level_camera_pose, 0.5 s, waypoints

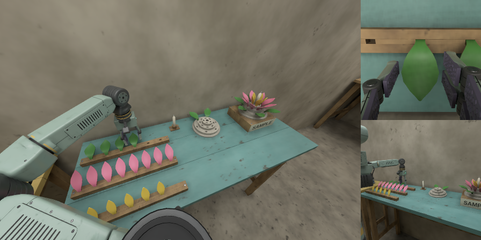R -243 473 405, 0 100 0, -94 0 -35, 56. Base. Camera 1349, 0 65 76, 100 0 0
R439618351500600500406500465056 B500500500

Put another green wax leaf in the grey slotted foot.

R439618351500600500406500465043
